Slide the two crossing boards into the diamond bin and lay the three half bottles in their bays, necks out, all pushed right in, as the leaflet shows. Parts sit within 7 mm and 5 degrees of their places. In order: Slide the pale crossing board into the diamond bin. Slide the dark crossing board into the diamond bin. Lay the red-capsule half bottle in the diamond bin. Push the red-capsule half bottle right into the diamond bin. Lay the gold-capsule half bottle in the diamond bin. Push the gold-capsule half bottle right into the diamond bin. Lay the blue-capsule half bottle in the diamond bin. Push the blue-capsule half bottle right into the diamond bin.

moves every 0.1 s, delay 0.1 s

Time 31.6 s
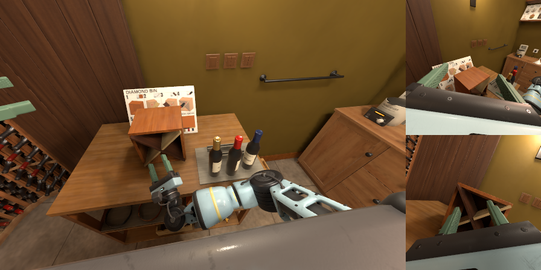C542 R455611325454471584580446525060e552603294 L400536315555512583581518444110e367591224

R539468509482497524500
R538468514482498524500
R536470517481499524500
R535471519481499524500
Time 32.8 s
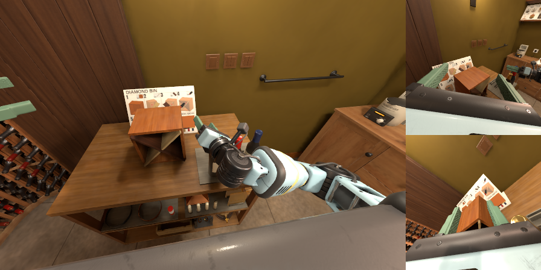C542 R498578344466507594576561523060e593593295 L400536315555512583581518444110e367591224

R529495512480505521500
R528497510480506521500
R527498507479507521500
R525500504479507521500
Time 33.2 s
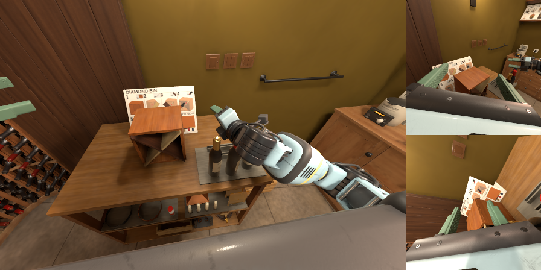C542 R513574350468527591549587492060e600591292 L400536315555512583581518444110e367591224

R523501501480508520500
R522503498480509520500e510498495
R521504496479509520500e509498494
R520504493479509519500e507501494
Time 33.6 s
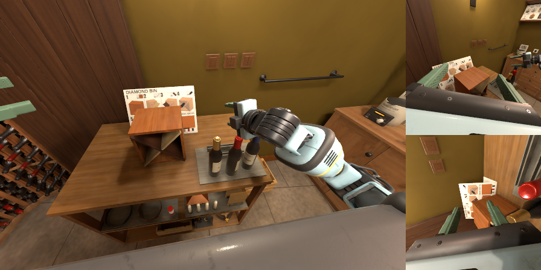C542 R523575350467544583518590459060e604591289 L400536315555512583581518444110e367591224

R519505491479510519500
R518508489479511518500
R517508488479511518500
R515511487479512518500
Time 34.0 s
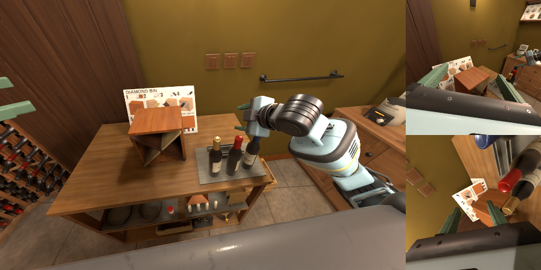C542 R530576347465558574490576436060e607592286 L400536315555512583581518444110e367591224

R514513486479512518500
R513514485479512517500
R513515484478513516500
R512516484478513516500
